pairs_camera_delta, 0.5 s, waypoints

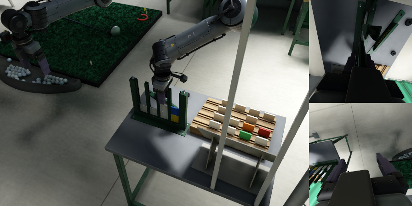R -474 -140 1094, 6 69 72, -90 -28 34, 94. L 41 -21 1200, 6 69 72, 44 -67 60, 32. Base. Camera 1022, -6 -69 -72

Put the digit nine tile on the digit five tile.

R: position x=+0 y=+0 z=+0 | L: position x=-2 y=-55 z=-58 rotation rx=-0.1 ry=-0.1 rz=+0.0 | base forward=+0 left=+0 turn_left=+0.0
